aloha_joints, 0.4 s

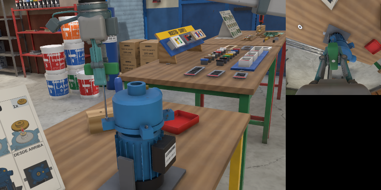R joints -15 101 209 209 -1 -102 170, 877 222 305, -2 -2 -100, 43 -90 1, 20. Torso joints 613. Base. Camera 490 680 451, 50 -81 -31, -86 -51 -5
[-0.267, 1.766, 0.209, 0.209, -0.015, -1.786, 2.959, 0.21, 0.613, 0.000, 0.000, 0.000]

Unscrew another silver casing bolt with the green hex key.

[-0.268, 1.761, 0.208, 0.208, -0.018, -1.778, 2.812, 0.11, 0.613, 0.000, 0.000, 0.000]
